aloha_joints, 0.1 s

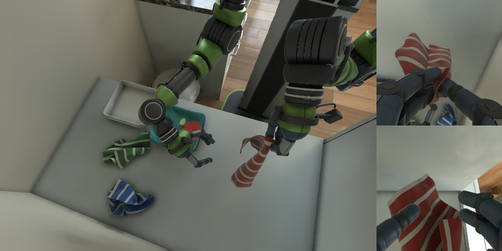R joints 15 14 78 61 -81 159, 537 -150 167, -29 73 -62, -93 -37 0, 44, tips 0 -31 145, 12 30 147, -12 30 147. L joints -39 17 120 -43 -100 -144, 508 -1 362, 19 7 -98, 92 32 21, 0, tips 0 6 146, 12 -6 147, -12 -3 147. Torso joints 768. Base. Camera 709 -109 831, -32 -20 -93, -43 90 -5
[-0.686, 0.298, 2.092, -0.748, -1.739, -2.510, 0.00, 0.000, 0.006, 0.146, 0.012, -0.006, 0.147, -0.012, -0.003, 0.147, 0.255, 0.240, 1.358, 1.071, -1.422, 2.780, 0.35, 0.000, -0.031, 0.145, 0.012, 0.030, 0.147, -0.012, 0.030, 0.147, 0.768, 0.000, 0.000, 0.000]

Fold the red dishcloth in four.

[-0.686, 0.298, 2.092, -0.748, -1.739, -2.510, 0.00, 0.000, -0.025, 0.126, 0.012, 0.020, 0.134, -0.012, 0.020, 0.134, 0.255, 0.239, 1.358, 1.071, -1.422, 2.780, 0.36, 0.000, -0.032, 0.145, 0.012, 0.030, 0.147, -0.012, 0.031, 0.146, 0.768, 0.000, 0.000, 0.000]
